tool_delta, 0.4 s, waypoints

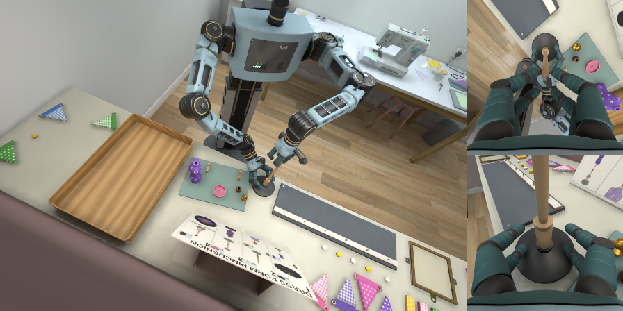R 303 895 403, 55 43 -72, -79 1 -61, 59, tips 19 -38 131, 19 37 131, -19 37 131, -19 -38 131. L 296 688 417, 0 100 0, -86 0 -52, 18, tips 19 17 131, 19 -17 131, -19 -17 131, -19 17 131. Base. Camera 937, 14 85 51, 99 -16 0

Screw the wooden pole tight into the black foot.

R495500502500499500500t500500500i500500500m500493500r500506500 L511517501500500376499t500500500i500500500m500500500r500500500 B500500500
